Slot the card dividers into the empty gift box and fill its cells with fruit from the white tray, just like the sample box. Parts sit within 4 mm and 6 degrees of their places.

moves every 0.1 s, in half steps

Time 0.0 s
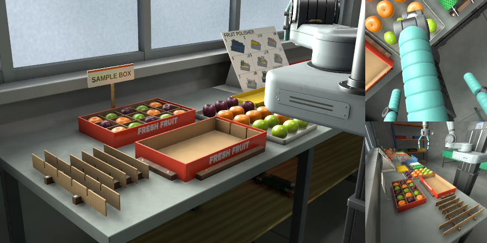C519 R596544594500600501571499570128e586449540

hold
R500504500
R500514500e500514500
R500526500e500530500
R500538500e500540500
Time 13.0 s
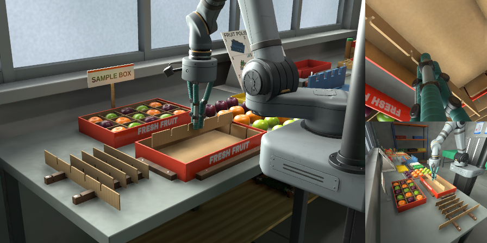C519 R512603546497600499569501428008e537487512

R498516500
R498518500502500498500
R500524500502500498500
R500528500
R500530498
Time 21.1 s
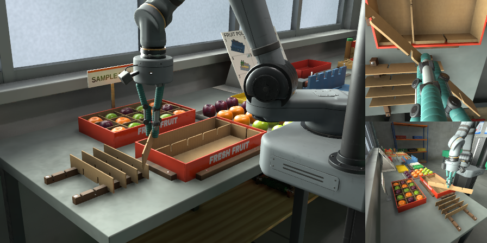C519 R484595512498600499599501489008e527487492

R571500540500538498500
R574500542500538498500
R573500540500536498500
R573500540500538498500
R571500540500538498500
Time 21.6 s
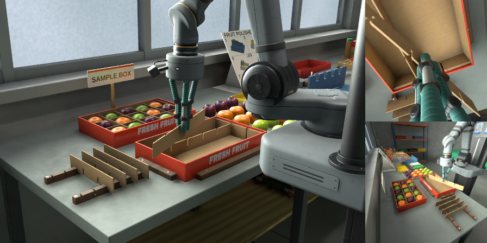C519 R502595522498600498591501458008e539484494

R571500540500538498500
R571502540500536498500
R567504539500534498500
R557510532500528498500e511502509
R542514525500520498500e499504510
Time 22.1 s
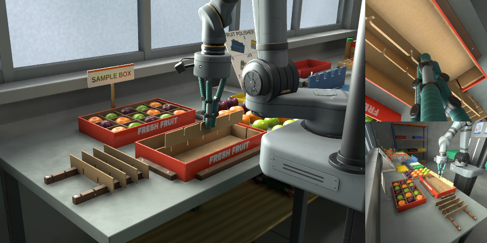C519 R520596532497600498573501431008e546483496

R521510510500510498500
R506504504
hold
hold
R502508502
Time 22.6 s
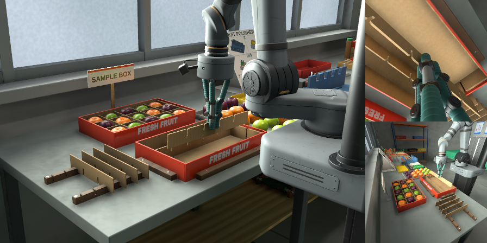C519 R523598534498600498570500428008e546483497

R504514506
R502516504
R500514502e488504505
R502512502500500502500e490504501
R502508502
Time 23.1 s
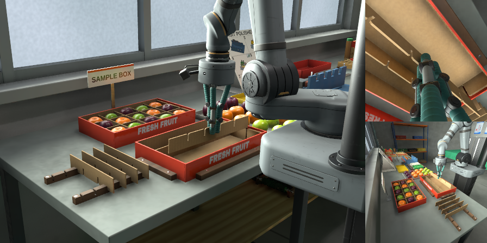C519 R524602534497600498569500428008e544484500

R502510502502500498500
R500514502504500496500
R498516498
R500516498504500498500e488508499
R500524500e484512503
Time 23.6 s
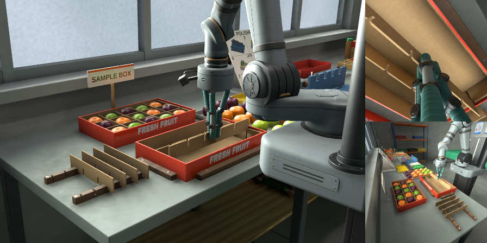C519 R524606534500600500569500428007e541485501

R500530500e485514511
R500530500e487514515
R500526500e489512515
R500518500e491510511
R500512500e494508504
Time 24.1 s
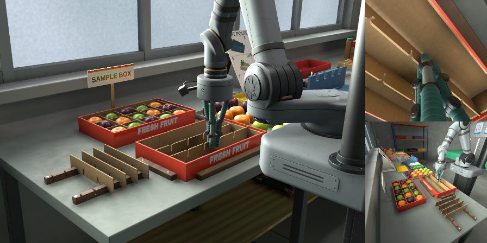C519 R524612534500600500569500428007e538489505

R500508500e496508502
R500506500e498506500
R500504500e500502498
hold
hold
hold
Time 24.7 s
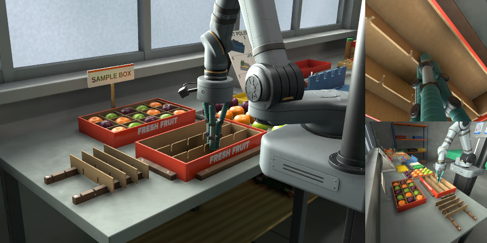C519 R524613534499600500569501428007e537490505

R500502500500500500515
hold
hold
hold
hold
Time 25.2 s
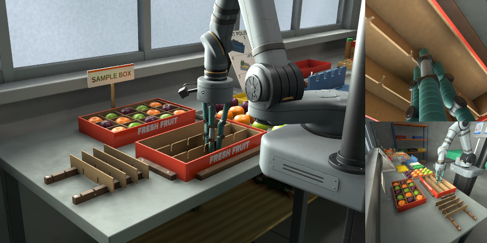C519 R524614534499600500569501428023e537490505

hold
R498486500
R500462500
R492444497500494500500
R477440488500484500500
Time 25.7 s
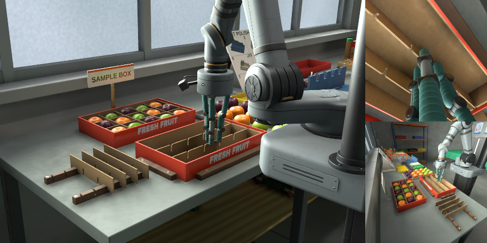C519 R523607534499600501571501429023e540487499

R460452479500474498506
R443472470498466498500
R435488465498464500500
R435498463498462500500
R433500463500462502500
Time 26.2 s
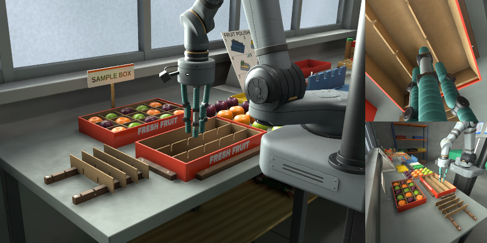C519 R509599527500600500588500453029e536486492

R433500463500462502500
R433500465500464502500
R433500465498464500500
R435500465498462500500
R433500465498462502500
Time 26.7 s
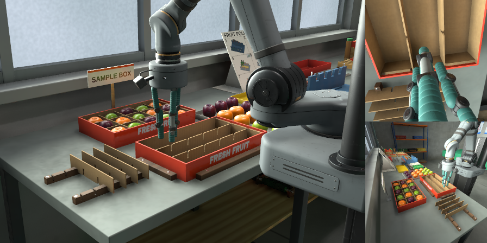C519 R490599517501600500599499487029e527489489

R433500465500464502500
R435500463500464502500
R435500463498462502500
R433500465498462502500
R433500467500464502500
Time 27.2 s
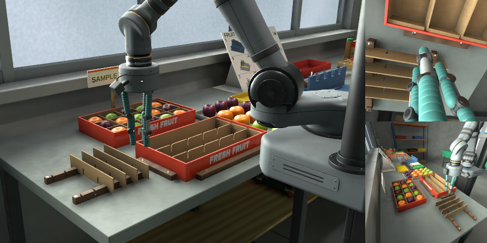C519 R472599507501600500598500522029e517493487

R433500465500464502500
R433500465498462502500
R433502465498462502500
R433502465500464502500
R435504465500464500500
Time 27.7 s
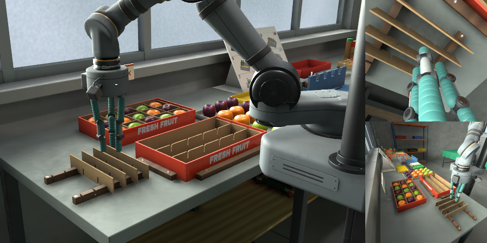C519 R454600498500600500584499554029e505500485

R441508469498468500500
R452516476498476502500
R469516484500486502500
hold
hold
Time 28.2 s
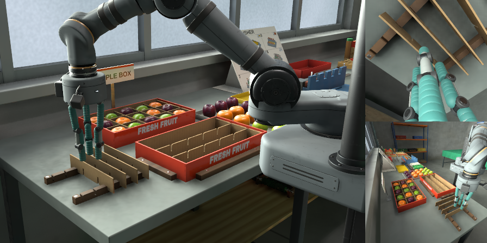C519 R443602492501600500572499569029e497508483

hold
R500500500
R500506500
R500524500
R500544502
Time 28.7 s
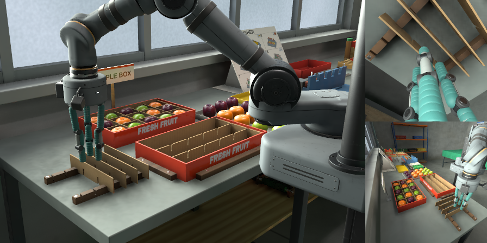C519 R443604492501600500572499569029e497508483

R500550502
R500540502
R500522500
hold
hold
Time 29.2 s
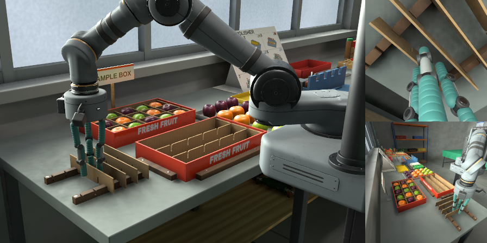C519 R443613493501600500572499569029e494511484

R500498500500500502479
hold
hold
hold
hold
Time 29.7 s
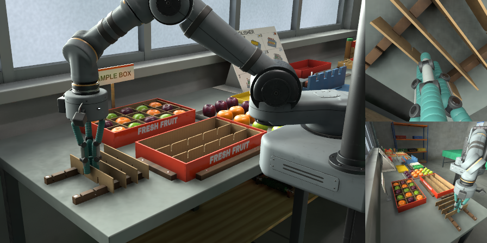C519 R443613493500600500572500569009e495511483

hold
R500496500
R500476500
R502450502
R513430509
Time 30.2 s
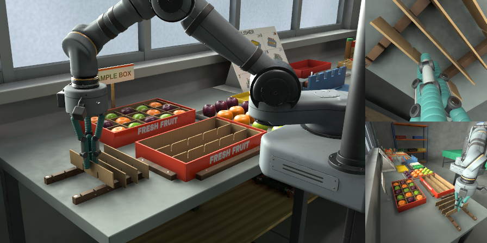C519 R443607493500600500572500569008e496508483

R529424516498500498500
R557444532e549456510
R580470546498500496500e557456513
R592490551
R595498553498500496500
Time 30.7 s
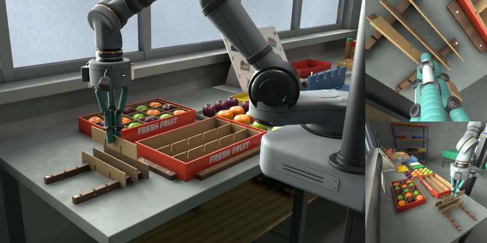C519 R460595502500600499572501569008e510496487

R597502552
R597502554500500496500
R597500552500500494500
R593500553
R584504547498500496500
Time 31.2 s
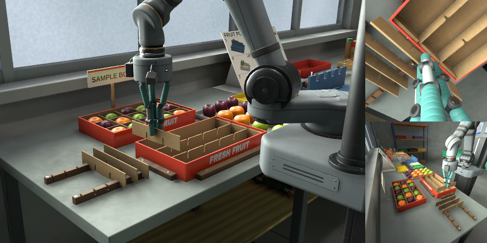C519 R485595516502600498572500569008e526488492

R576506542
R559512533500500496500
R542516525
R521512512
hold
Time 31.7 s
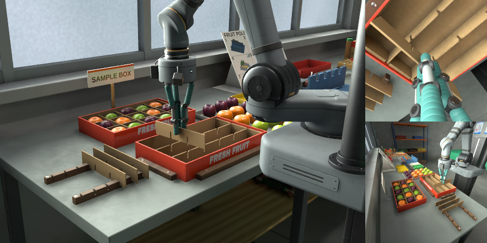C519 R499598524504600497572500569008e532487497

hold
hold
R500512502498500500500
R500522504
R500518506
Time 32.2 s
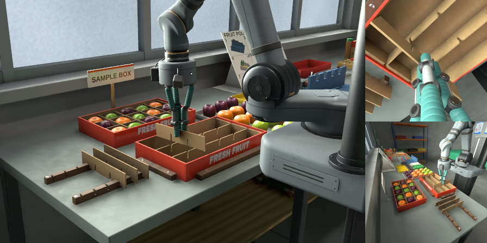C519 R499600524504600496572500569008e530488498

R496510504
R498510500502500504500
R500512498504500506500
R502514498506500505500
R502516500504500506500
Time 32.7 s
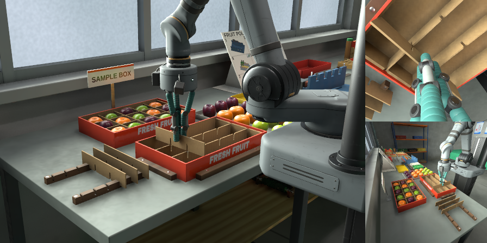C519 R499604524501600499572500569008e530488498

R502522500
R502524500
R500522500
R500518498
R500516500
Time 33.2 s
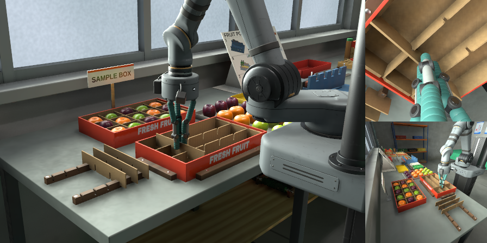C519 R499609524500600499572501569008e527489500

R500518500
R500516500
R500510500502500500500
R500506500
R500506500
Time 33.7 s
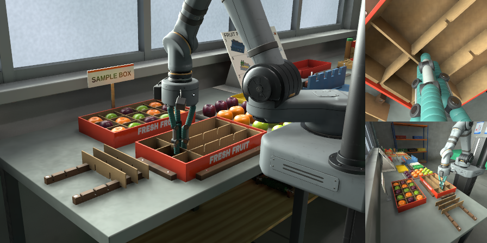C519 R499613524500600500572500569008e525491502

hold
hold
R500502500500500500514
hold
hold
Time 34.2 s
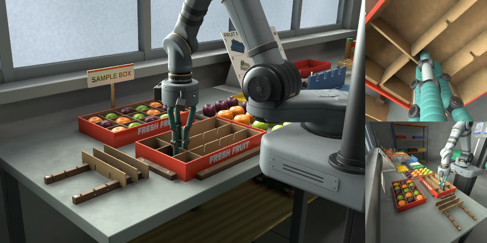C519 R499614524500600500572500569014e525491502

hold
hold
hold
R500496500
R500474500
R496450498
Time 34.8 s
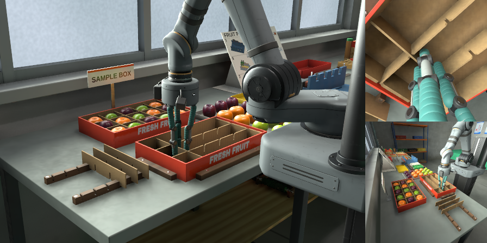C519 R499611524500600500572500569022e526490501

R477438490
R454440476500500500506
R427462462
R410486453
R401498448498500498500
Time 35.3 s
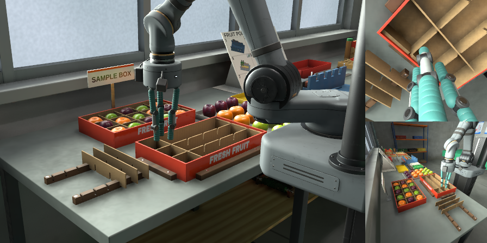C519 R485599517500600500572500569028e525489493

R403500448
R401500448
R404502450
R412504455
R422508458
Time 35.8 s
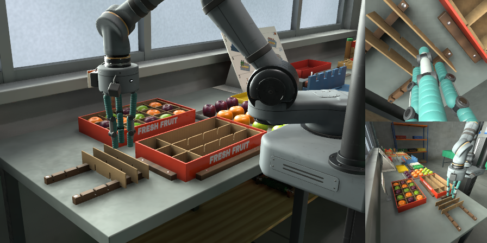C519 R459599504501600500572499569028e508498489

R439514469
R456518479
R477512490
R494504496500500502500
hold
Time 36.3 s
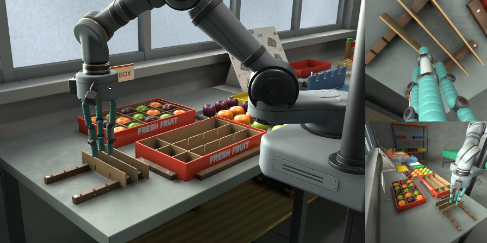C519 R450602499501600500572500569028e501503487

hold
R500524502
R500548500
R500552500
R500540500
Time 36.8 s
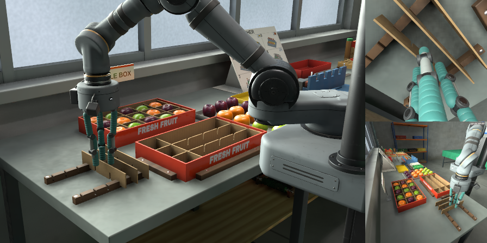C519 R450610499501600500572500569028e499506487

R502522500
hold
R500500500
R500500500500500500480
hold
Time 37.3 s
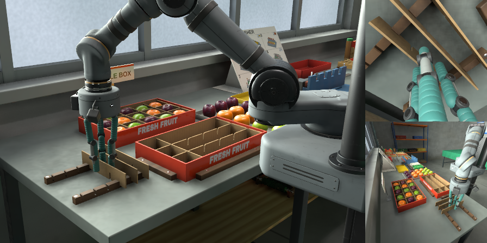C519 R450613499500600500572500569027e498507487

hold
hold
hold
hold
R500496500
